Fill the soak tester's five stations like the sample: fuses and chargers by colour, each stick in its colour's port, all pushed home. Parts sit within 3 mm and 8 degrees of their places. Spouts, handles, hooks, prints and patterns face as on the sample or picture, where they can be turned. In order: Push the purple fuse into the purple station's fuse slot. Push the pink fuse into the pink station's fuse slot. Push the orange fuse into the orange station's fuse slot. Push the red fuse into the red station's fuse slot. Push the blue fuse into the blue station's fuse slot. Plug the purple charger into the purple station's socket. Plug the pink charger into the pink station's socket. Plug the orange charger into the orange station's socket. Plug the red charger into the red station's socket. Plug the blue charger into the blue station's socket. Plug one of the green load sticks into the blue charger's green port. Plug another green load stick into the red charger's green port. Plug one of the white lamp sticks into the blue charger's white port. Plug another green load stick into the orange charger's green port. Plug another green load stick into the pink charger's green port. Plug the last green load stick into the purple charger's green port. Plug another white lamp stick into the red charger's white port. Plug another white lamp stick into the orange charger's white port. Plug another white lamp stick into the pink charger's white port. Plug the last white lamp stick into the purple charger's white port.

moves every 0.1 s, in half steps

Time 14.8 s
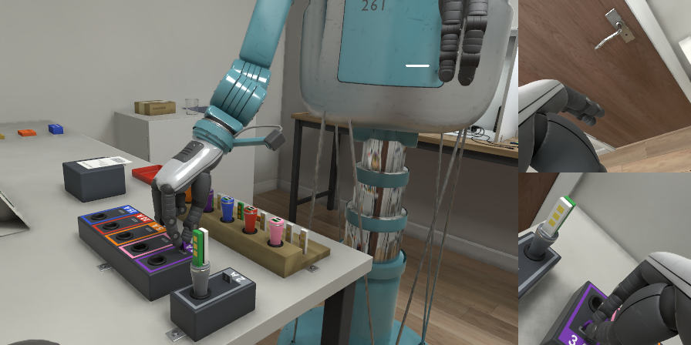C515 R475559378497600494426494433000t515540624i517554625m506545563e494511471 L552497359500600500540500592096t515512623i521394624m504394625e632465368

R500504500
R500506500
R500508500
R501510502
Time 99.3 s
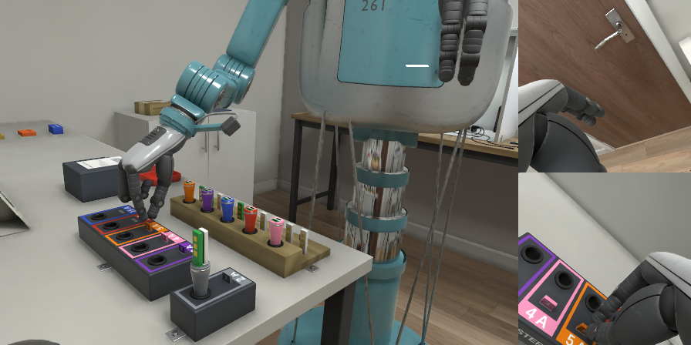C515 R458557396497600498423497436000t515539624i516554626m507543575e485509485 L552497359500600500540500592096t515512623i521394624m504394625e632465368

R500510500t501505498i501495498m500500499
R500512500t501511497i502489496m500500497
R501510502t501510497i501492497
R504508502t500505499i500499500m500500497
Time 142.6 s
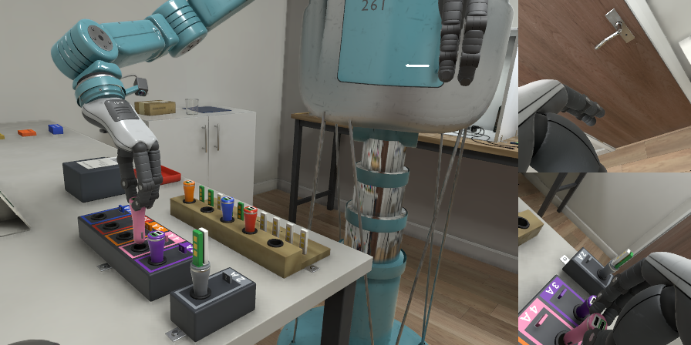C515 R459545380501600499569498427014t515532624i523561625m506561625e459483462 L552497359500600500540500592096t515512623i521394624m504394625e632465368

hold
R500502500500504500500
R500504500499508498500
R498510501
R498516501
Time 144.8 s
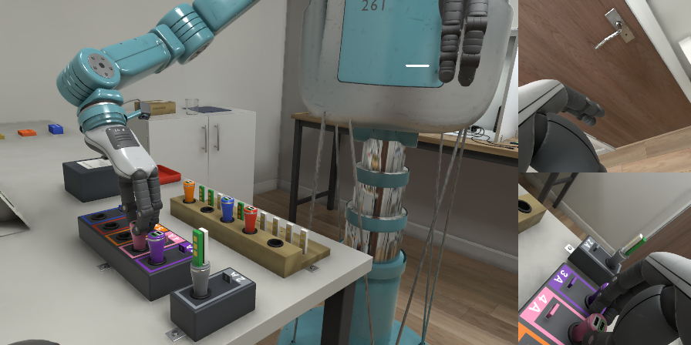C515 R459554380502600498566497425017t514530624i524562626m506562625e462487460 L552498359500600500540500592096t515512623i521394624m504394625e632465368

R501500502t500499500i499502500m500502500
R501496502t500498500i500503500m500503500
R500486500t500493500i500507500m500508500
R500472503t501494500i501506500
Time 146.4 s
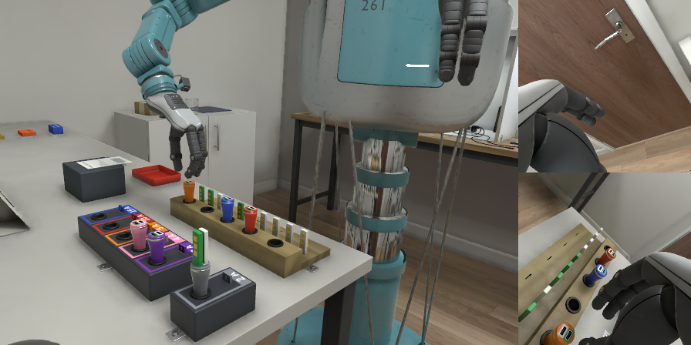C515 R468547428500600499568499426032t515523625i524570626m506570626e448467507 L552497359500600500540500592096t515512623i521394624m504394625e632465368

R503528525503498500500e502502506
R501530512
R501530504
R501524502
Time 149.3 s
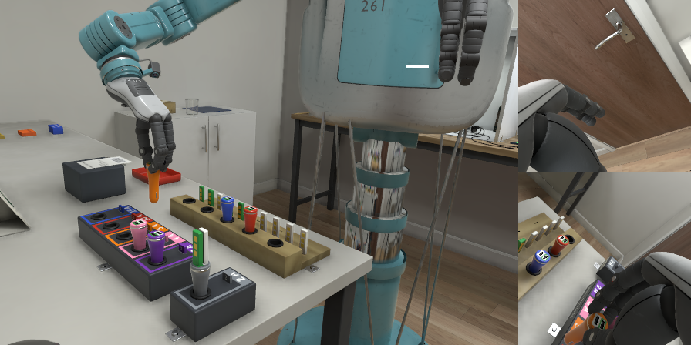C515 R458540406501600500568499427013t515533624i525561625m506562625e450477490 L552497359500600500540500592096t515512623i521394624m504394625e632465368

R466504419
R471506432
R478508446
R486510463t505532485
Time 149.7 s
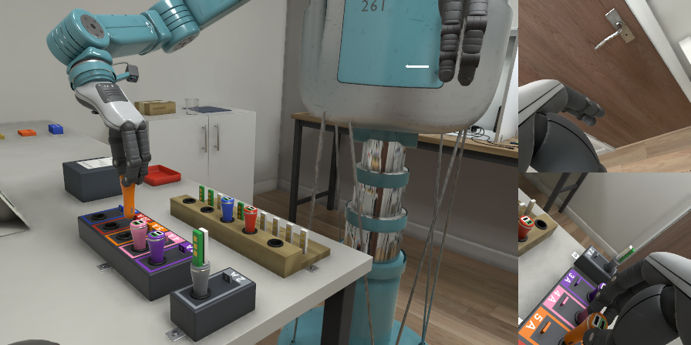C515 R452541391502600499568498427013t515533624i525561625m506562625e454481474 L552497359500600500540500592096t515512623i521394624m504394625e632465368

R490514480
R496516491
R498518497
R499516498
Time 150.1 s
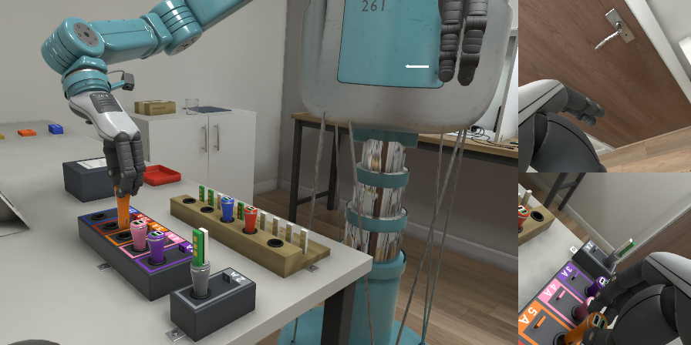C515 R451544389501600499568498426013t516533624i525561625m506562625e455483470 L551497359500600500540500592096t515512623i521394624m504394625e632465367

hold
hold
Ri496482493
hold
R500500500499500498500
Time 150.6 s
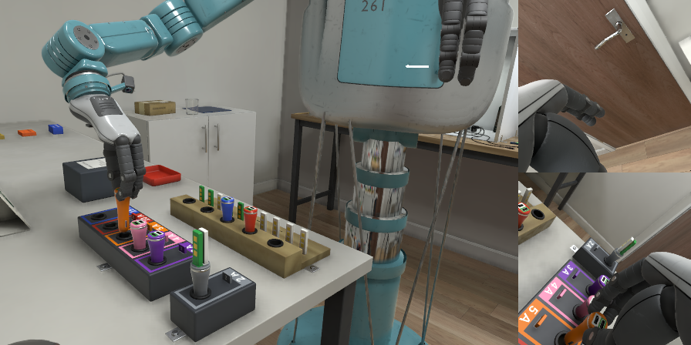C515 R451545388501600499568498426013t516533624i525561625m506562625e456483469 L552497359500600500540500592096t515512623i521394624m504394625e632465368

R498502501499502496500
R497504502501504494500
R498512501
R500518500500500497500
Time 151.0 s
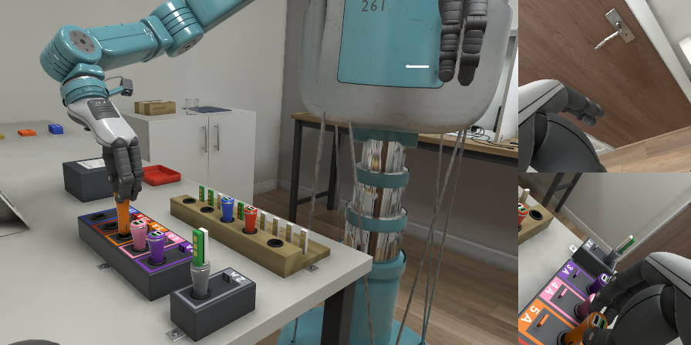C515 R451547389504600499566496425013t516533624i525561625m506562625e456483469 L552497359500600500540500592096t515512623i521394624m504394625e632465368

R500524500
R498524501
R500526503
R500528503
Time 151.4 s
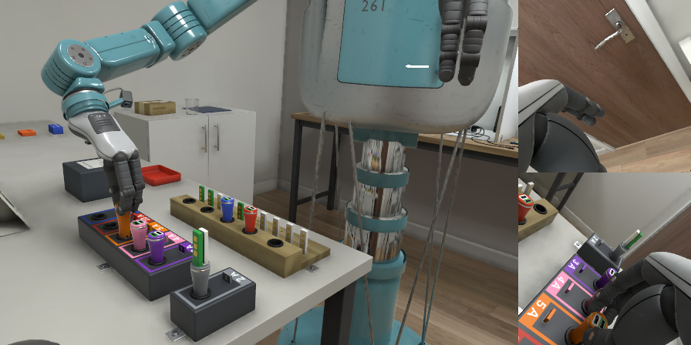C515 R451552389505600498567496426013t516533624i525561625m506562625e458485467 L552497359500600500540500592096t515512623i521394624m504394625e632465368

R498524501
R497522502
R497518502
R497516502
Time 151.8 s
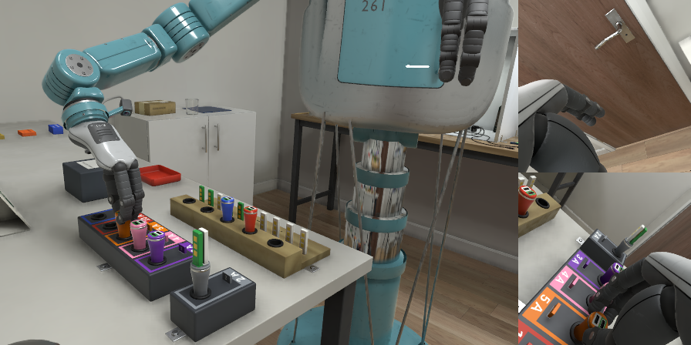C515 R450555389505600498567495426013t516533624i525561625m506562625e459486465 L552497359500600500540500592096t515512623i521394624m504394625e632465368

R498518504
R498522504
R498522504
R498522504t503532486i496484494
hold
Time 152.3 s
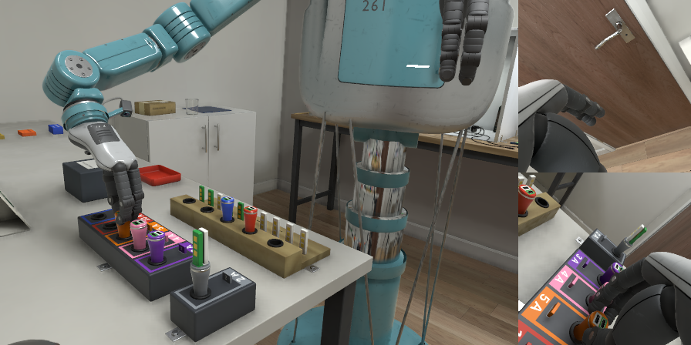C515 R450555389505600498567495426013t516533624i525561625m506561625e460486464 L552497359500600500540500592096t515512623i521394624m504394625e632465368

hold
R500514503t501517494i498491497m500492497
R501506502t501500500i501500500m500499500
R501502502t500499500i500501500m500501500
R501500502t500499500i500501500m500501500e495494504
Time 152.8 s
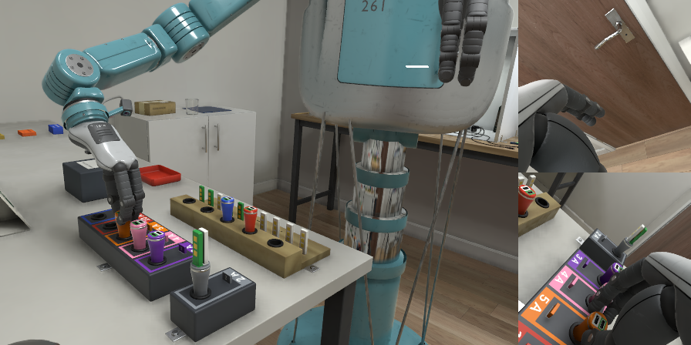C515 R450555389505600499567496426016t516531624i525562626m506563625e459486465 L552497359500600500540500592096t515512623i521394624m504394625e632465367

Rt500499500i500502500m500502500
R500496500t500498500i500503500m500502500
R500486500t500492500i500508500m500508500
R503474500i499507500m500508500
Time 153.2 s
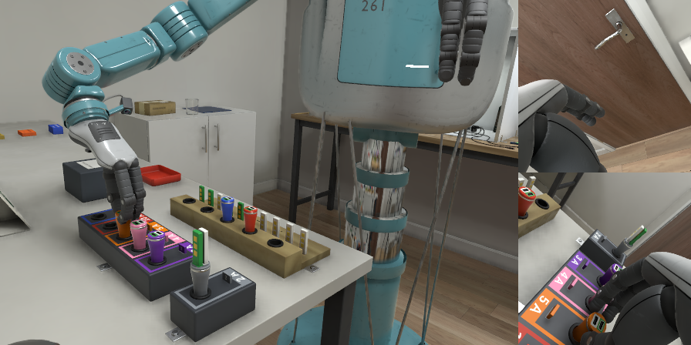C515 R451553389505600499567496426023t516528624i525567626m506567625e458485466 L551497359500600500540500592096t515512623i521394624m504394625e632465368

R518462504t500495500i499504500m500504500
R539458509501500502500
R568470515
R591486520
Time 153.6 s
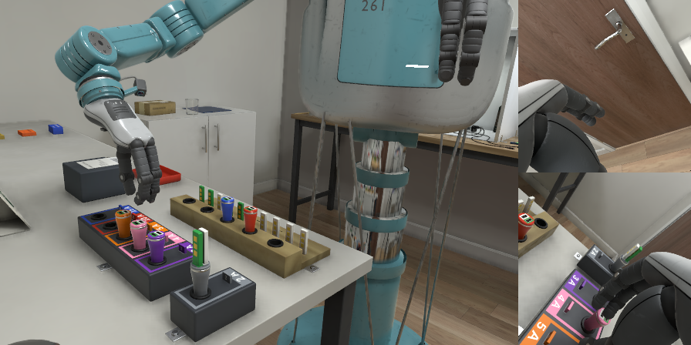C515 R458546390503600499567497425033t516523624i524571626m506571625e455484474 L551497359500600500540500592096t515512623i521394624m504394625e632465368

R602496522500498500500
R604498521500498503500
R602500522
R601502523500498500500
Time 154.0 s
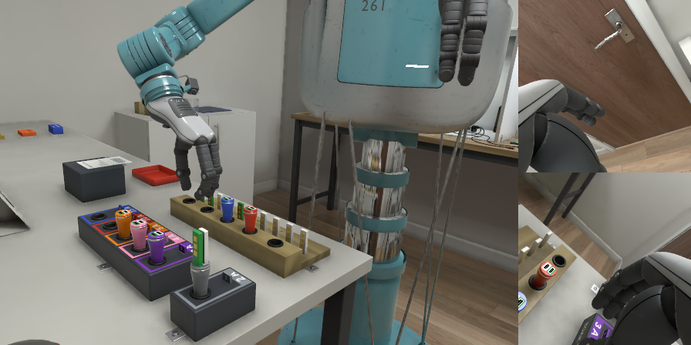C515 R480545395502600499567498426033t516523624i524571626m506571625e456486481 L552497359500600500540500592096t515512623i521394624m504394625e632465368

R591506520
R578510515501498502500
R557516510
R539524509
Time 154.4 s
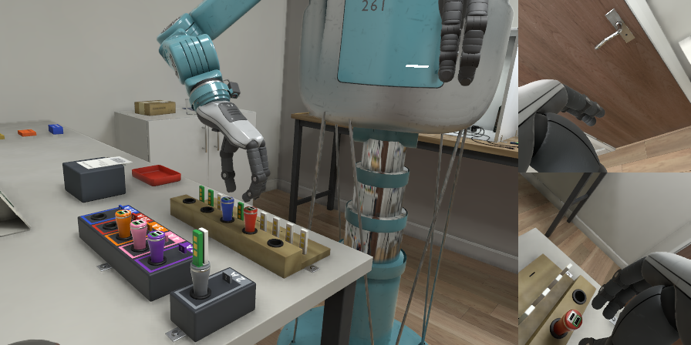C515 R496547399501600500568499427033t516523624i524571626m506571625e459490483 L552497359500600500540500592096t515512623i521394624m504394625e632465368

R521530505500498500500
R508534501
R503530500
R501522502
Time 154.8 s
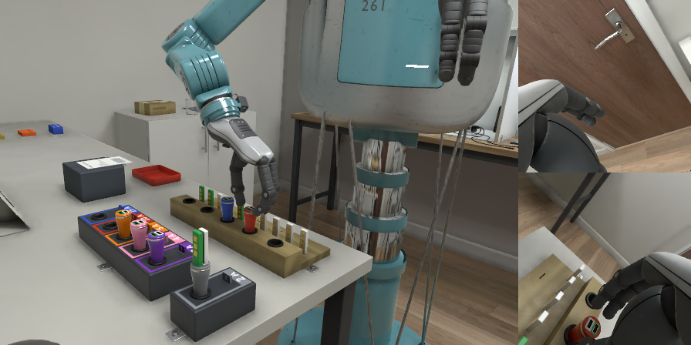C515 R499554399501600500569500427033t516523624i524571626m506571625e461492482 L552497359500600500540500592096t515512623i521394624m504394625e632465368

R500512500
hold
R500502500501500502500
hold
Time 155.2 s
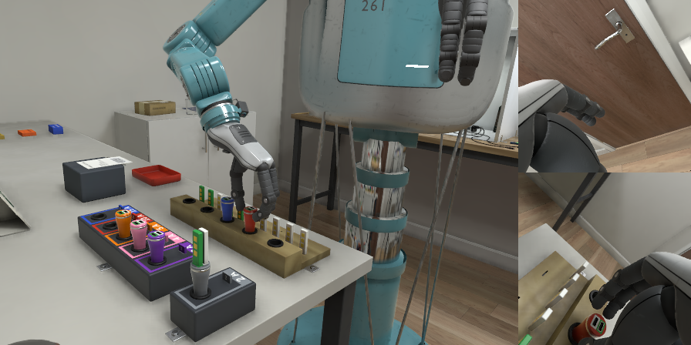C515 R499555399500600500569500427033t516523624i524571626m506571625e462493482 L552497359500600500540500592096t515512623i521394624m504394625e632465368

hold
Rt499504500i500494500m500495500
hold
Rt500504500i500494500m500495500
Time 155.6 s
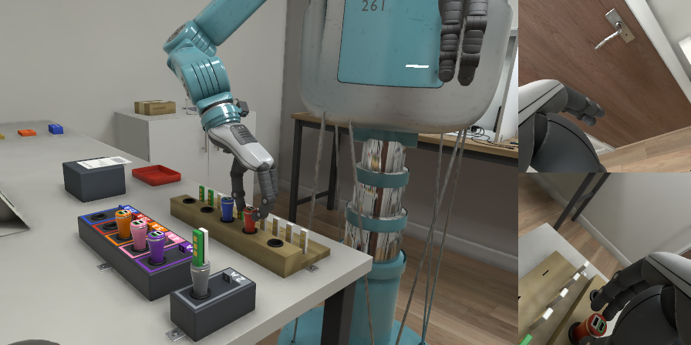C515 R499555399500600500569500427026t515526624i524566626m506567625e462493482 L552497359500600500540500592096t515512623i521394624m504394625e632465368

Rt500504500i500494500m500495500
Ri500494500m500495500
Rt500503500i500493499m500495500
Rt500499500i499498499m500495500
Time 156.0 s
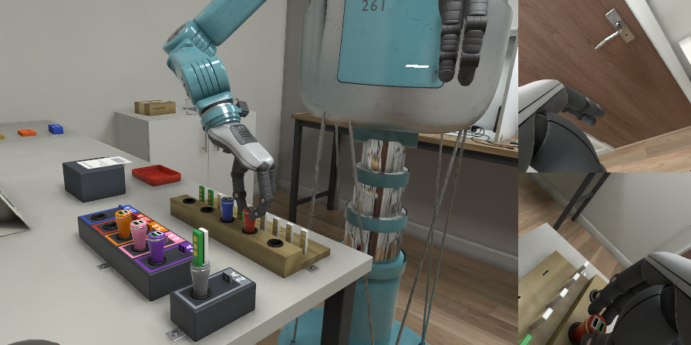C515 R499555399500600500569500427018t515528624i525560626m506562625e462493482 L552497359500600500540500592096t515512623i521394624m504394625e632465368

Rt500501500i499498500m500499500
Rt501514496i498493498m500495497
Rt503527491i498487496m499491495
Rm499490495
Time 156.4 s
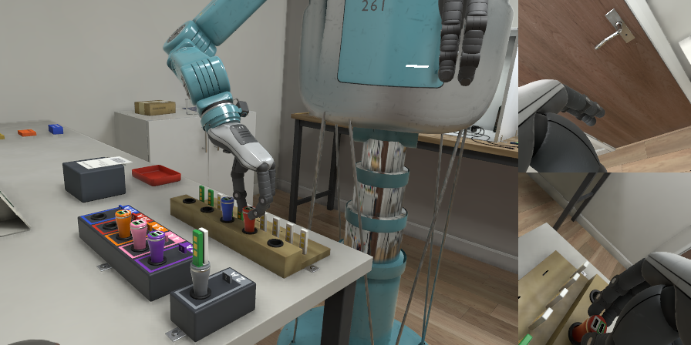C515 R499555399500600500569500427015t515530624i524559626m506560625e462493482 L552497359500600500540500592096t515512623i521394624m504394625e632465368

Ri498487495m499489495
R499492498i497486495m500489495
R499480498
R498462501
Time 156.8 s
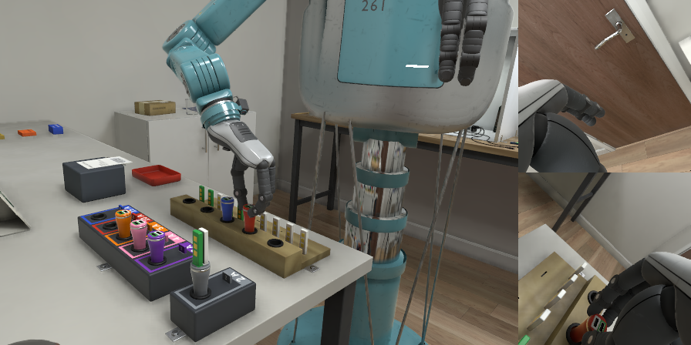C515 R499553399500600500569500427014t515530624i524559626m506560625e461492482 L552497359500600500540500592096t515512623i521394624m504394625e632465368

R498444501
R479440498
R442450498
R412466497499500498500
